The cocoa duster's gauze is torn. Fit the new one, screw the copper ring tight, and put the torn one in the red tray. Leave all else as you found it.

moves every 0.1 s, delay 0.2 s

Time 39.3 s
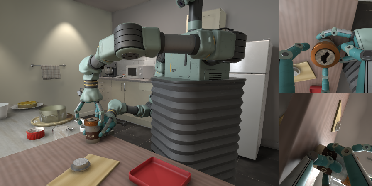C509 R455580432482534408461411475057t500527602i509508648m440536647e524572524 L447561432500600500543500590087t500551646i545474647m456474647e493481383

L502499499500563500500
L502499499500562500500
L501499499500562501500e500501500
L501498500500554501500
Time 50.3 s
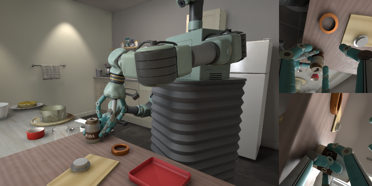C509 R455580432482534408461411475057t500527603i509508648m439535647e524571524 L464550419482598502521506402076t500546647i539477646m460478647e507498354

L460506530499500487500
L465508526498500488500
L474506519498500493500
L484503511499500497500
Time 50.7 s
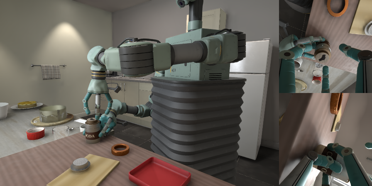C509 R455580432482534408461411475057t500527602i509508648m439535647e524571524 L451552429497600501521501402076t500546647i539477646m460478647e497495373

L493501504
hold
L501499499
hold
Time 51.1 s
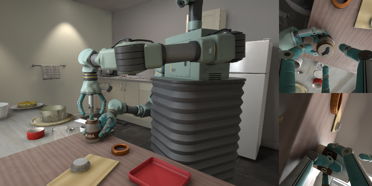C509 R455580432482534408461411475057t500527603i509508648m439535647e524571524 L447553432500600500521500402076t500546647i539477646m460478647e494494380

hold
L500506499t500495500i496502500m505502500
L500513497
L500518497t500495500i496502500
L501516498t500494500i496502500m504503500
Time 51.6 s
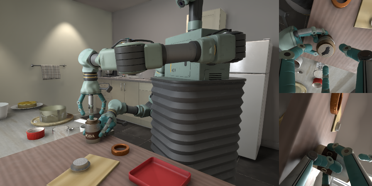C509 R455580432482534408461411475057t500527602i509508648m439535647e524571524 L447555432500600500521500402070t500543647i537479646m463479647e494496380

Lt500495500i496502500m504503500
L502504500t500499500i499501500m501501500
L501499500t500493498i492505498m508504498
Lt500499500i498501500m502501500
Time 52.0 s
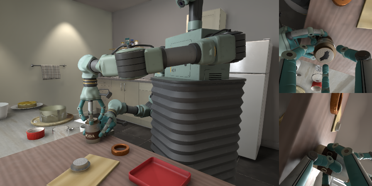C509 R455580432482534408461411475057t500527603i509508648m439535647e524571524 L447560431500600500521500402061t500538647i534480647m467481647e495498380

Lt500494499i494503499m506503499
Lt500502501i501499501m498499501
hold
Li502499501
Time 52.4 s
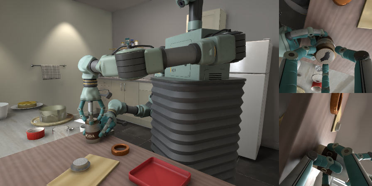C509 R455580432482534408461411475057t500527603i509508648m439535647e524571524 L446560431500600500521500402051t500534646i529483646m471483646e495498380

L502499499t500501500
hold
hold
hold
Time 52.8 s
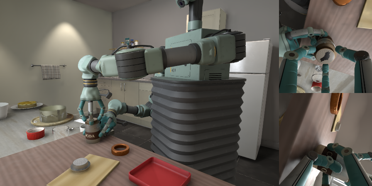C509 R455580432482534408461411475057t500527602i509508648m439535647e524571524 L447560431500600500521500402056t500536647i531482647m469482647e495499380

hold
Lt500495500i496502500m504502500
Lt500494500
Lt500495499i494504499m506503499
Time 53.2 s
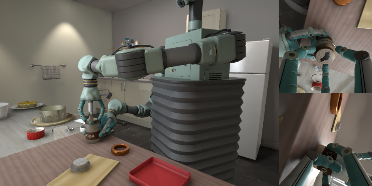C509 R455580432482534408461411475057t500527603i509508648m439535647e524571524 L447560431500600500521500402053t500534647i530482647m470483647e495499380

Lt500493498i490506497m509505497
L501498499t500493498i489506497m510506497
L501494499t500493498i489506496m511506496
L502488497t500492498i488507496m512507496
L509482491501500502500t500492497i487508495m513507495
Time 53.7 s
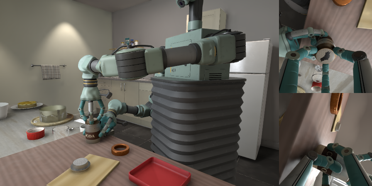C509 R455580432482534408461411475057t500527602i509508648m439535647e524571524 L447560431500600500521500402046t500530646i528484647m473484646e495498380

L518481483501500504500t500491497i485508495m514508495
L529488472502500510500t500490497i484509494m515509494
L537496465502500516500t500489497i483510494m516509494
L540503462502500520500t500488496i482510493m518510493
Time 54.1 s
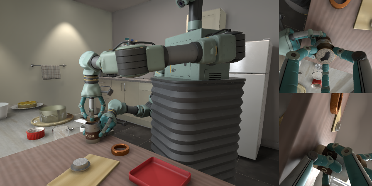C509 R455580432482534408461411475057t500527603i509508648m439535647e524571524 L451554426494600501521502402046t500529646i528484647m473484647e498496370

L540504464501500520500
L540504464499500516500
L542504462498500511500
L543505459497500505500
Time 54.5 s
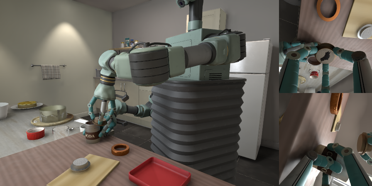C509 R455580432482534408461411475057t500527603i509508648m439535647e524571524 L463555414473596503520508402046t500529646i527484647m473484647e512502348

L544505458496499502500
L544505457495499500500
L545506457495499499500
L544507456495499498500
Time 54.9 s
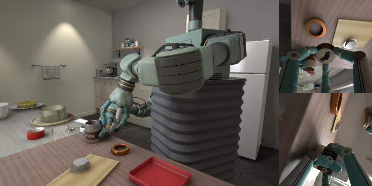C509 R455580432482534408461411475057t500527603i509508648m439535647e524571524 L478557399465594499520506402046t500529646i527484647m473484647e526502334

L543509457495499496500
L539511461498500490500e543494477
L534512465501500484500e537493482
L532514467503500480500e533492485
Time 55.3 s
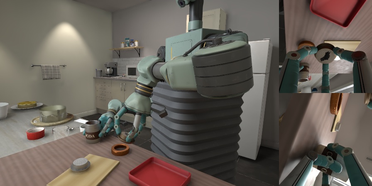C509 R455580432482534408461411475057t500527603i509508648m439535647e524571524 L494560383468595493521500402046t500529646i527484647m473484647e543501323

L531516467504500480500
L531517467505500483500
L529516470504499487500
L523512477503499493500
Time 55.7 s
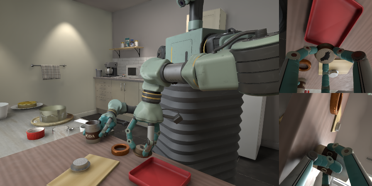C509 R455580432482534408461411475057t500527602i509508648m439535647e524571524 L506566370491600497521499402046t500529646i527484647m473484647e556499318

L516507485501500497500
L509502493
hold
L501499501
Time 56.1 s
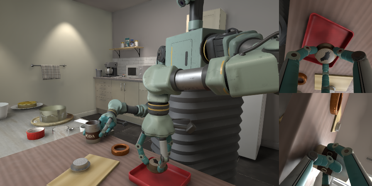C509 R455580432482534408461411475057t500527603i509508648m439535647e524571524 L514571362500600500521500402046t500529646i527484647m473484647e565499316

hold
hold
hold
hold
L499499503
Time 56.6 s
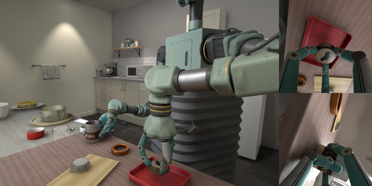C509 R455580432482534408461411475057t500527603i509508648m439535647e524571524 L514571362500600500521500402046t500529646i527484647m473484647e565499316

hold
hold
hold
hold
